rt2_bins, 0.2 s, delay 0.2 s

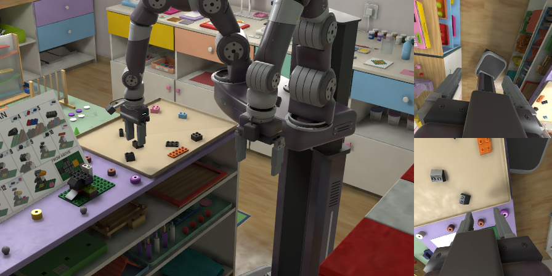R 335 -347 873, 0 1 -100, -25 97 1, 47. L 302 281 1075, 0 0 -100, 30 -95 0, 94. Base. Camera 1082 1265 1777, -48 -75 -45, -85 53 1

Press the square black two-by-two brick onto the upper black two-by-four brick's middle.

0 91 118 124 129 128 123 127 128 128 128 128 128 128 0 128 128 128
